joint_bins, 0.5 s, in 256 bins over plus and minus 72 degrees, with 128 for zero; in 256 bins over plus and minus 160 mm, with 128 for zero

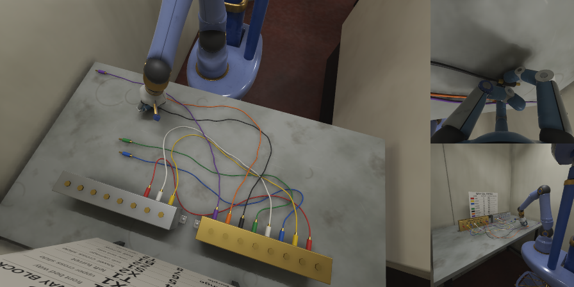R joints -17 6 -29 129 -27 45 98, 380 -154 -1, 0 -37 -93, -1 -93 37, 20, tips 0 27 99, 13 4 131, -12 4 131. Torso joints 397. Base. Camera 701 199 676, -34 -9 -94, -30 96 2

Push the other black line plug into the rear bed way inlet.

128 124 128 127 128 132 126 9 128 128 129 128 129 129 128 128 128 128 128 128 128
